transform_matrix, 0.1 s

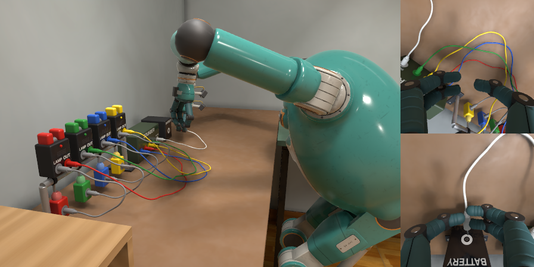R 575 -145 42, 11 1 -99, -7 100 0, 3, tips 0 -12 129, 12 6 131, -12 10 130. L 497 101 132, 10 10 -99, -68 73 0, 19, tips 0 19 129, 12 -17 131, -12 -17 130. Base. Camera 158 1069 414, 26 -92 -29, -96 -27 0
right matrix: -0.991 -0.075 0.110 0.575 -0.074 0.997 0.012 -0.145 -0.110 0.004 -0.994 0.042; gripper: 0.003; thumb: 0.000 -0.012 0.129; index: 0.012 0.006 0.131; middle: -0.012 0.010 0.130
left matrix: -0.724 -0.683 0.100 0.497 -0.676 0.730 0.096 0.101 -0.138 0.001 -0.990 0.132; gripper: 0.019; thumb: 0.000 0.019 0.129; index: 0.012 -0.017 0.131; middle: -0.012 -0.017 0.130
base: 0.000 0.000 0.000

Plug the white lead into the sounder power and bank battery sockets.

right matrix: -0.991 -0.073 0.111 0.579 -0.072 0.997 0.012 -0.145 -0.112 0.004 -0.994 0.036; gripper: 0.000; thumb: 0.000 0.003 0.119; index: 0.012 -0.006 0.122; middle: -0.012 -0.003 0.122
left matrix: -0.607 -0.789 0.095 0.476 -0.782 0.615 0.105 0.125 -0.141 -0.011 -0.990 0.143; middle: -0.012 -0.018 0.130
